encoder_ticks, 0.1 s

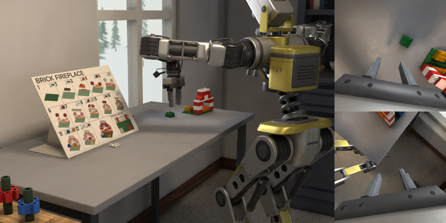R joints 115 60 -107 117 -71 76 -26, 391 -196 182, 3 23 -97, 99 -16 0, 50. L joints 101 59 -111 112 -85 79 75, 392 252 78, -7 -3 -100, 40 -92 0, 50. Torso joints 310. Base. Camera -1263 1273 479, 84 -50 -22, -51 -86 0
3354,2728,829,3379,1242,2918,1747,50,3195,2721,790,3325,1083,2941,2899,50,310,0,0,2048

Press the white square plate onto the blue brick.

3354,2728,829,3379,1241,2918,1748,50,3211,2854,781,3406,1039,2961,2875,50,310,0,0,2048
